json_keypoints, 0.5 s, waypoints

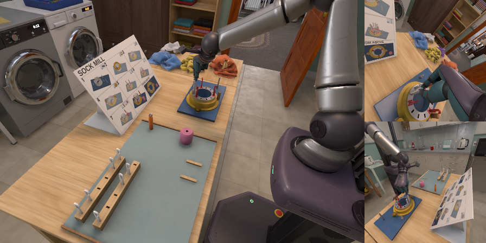R 555 -270 158, 3 -2 -100, 51 -86 3, 0, tips 15 37 124, 17 51 125, 6 45 63, -10 43 56, -22 42 51. Base. Camera 286 516 624, 28 -69 -67, -90 -43 7
{"arm": {"points": [551.6, -267.0, 278.1, 549.8, -260.9, 157.8, 560.0, -278.1, 158.5], "thumb": [15.3, 37.3, 124.5], "index": [16.6, 51.2, 125.4], "middle": [6.1, 44.9, 62.5], "ring": [-9.7, 43.4, 55.6], "little": [-22.1, 42.1, 50.7]}, "base": [0.0, 0.0, 0.000]}

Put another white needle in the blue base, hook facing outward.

{"arm": {"points": [551.8, -266.8, 267.3, 549.8, -260.7, 147.1, 560.3, -277.7, 147.7], "thumb": [17.5, 48.8, 120.7], "index": [17.1, 47.8, 123.3], "middle": [6.1, 44.5, 62.8], "ring": [-9.9, 42.8, 55.9], "little": [-21.8, 42.1, 50.6]}}
